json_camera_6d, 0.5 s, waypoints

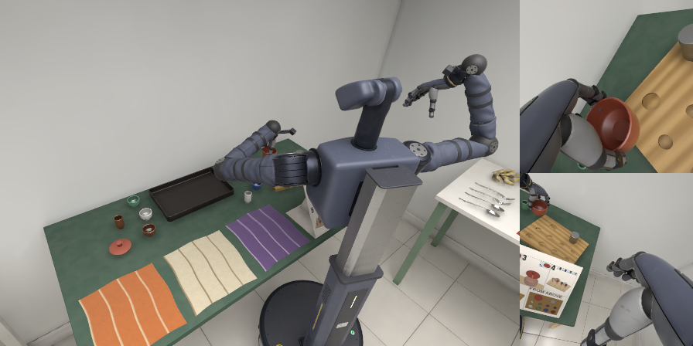R 627 -253 1152, -18 84 51, -47 -53 71, 96, tips 15 -12 123, 21 106 124, 4 106 125, -13 107 122, -28 104 102. L 47 -109 1516, -8 80 59, 11 60 -79, 72, tips 14 -5 125, 23 -95 127, 6 -88 125, -10 -43 56, -22 -42 51. Base. Camera 1760, 7 -80 -59
{"right": {"position": [0.627, -0.253, 1.152], "rotation": [-0.865, 0.114, -0.489, -0.470, -0.527, 0.708], "gripper": 0.096, "thumb": [0.015, -0.012, 0.123], "index": [0.021, 0.106, 0.124], "middle": [0.004, 0.106, 0.125], "ring": [-0.013, 0.107, 0.122], "little": [-0.028, 0.104, 0.102]}, "left": {"position": [0.047, -0.109, 1.516], "rotation": [0.991, -0.006, 0.133, 0.110, 0.598, -0.794], "gripper": 0.072, "thumb": [0.014, -0.005, 0.125], "index": [0.023, -0.095, 0.127], "middle": [0.006, -0.088, 0.125], "ring": [-0.010, -0.043, 0.056], "little": [-0.022, -0.042, 0.051]}, "base": [0.000, 0.000, 0.000]}

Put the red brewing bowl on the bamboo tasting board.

{"right": {"position": [0.628, -0.252, 1.151], "rotation": [-0.868, 0.108, -0.485, -0.464, -0.526, 0.713], "gripper": 0.096, "thumb": [0.015, -0.012, 0.123], "index": [0.021, 0.106, 0.124], "middle": [0.004, 0.106, 0.125], "ring": [-0.013, 0.107, 0.122], "little": [-0.028, 0.104, 0.102]}, "left": {"position": [0.093, -0.102, 1.596], "rotation": [0.997, 0.068, 0.023, -0.022, 0.597, -0.802], "gripper": 0.057, "thumb": [0.014, -0.021, 0.124], "index": [0.023, -0.094, 0.127], "middle": [0.006, -0.076, 0.123], "ring": [-0.011, -0.043, 0.056], "little": [-0.021, -0.041, 0.051]}, "base": [0.000, 0.000, 0.000]}
